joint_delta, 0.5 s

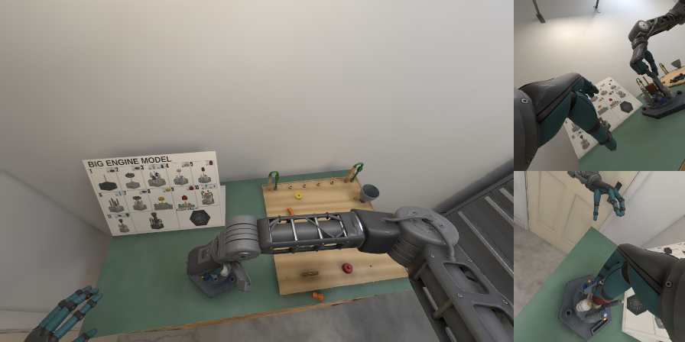R joints 70 23 -88 112 72 -55 -2, 362 106 136, 0 -1 -100, 2 100 -1, 3, tips 15 32 124, 16 54 126, 7 44 64, -10 43 56. L joints 93 132 -137 126 11 40 38, 298 376 150, 64 -42 -64, -55 34 -76, 96, tips 15 12 123, 21 -106 124, 4 -106 125, -13 -107 122. Torso joints 503. Base. Camera 235 -9 722, 62 -8 -78, -12 -99 0

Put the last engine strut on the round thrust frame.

R486499491490489512491498t501511496i502488496m500500500r500500500 B500500500
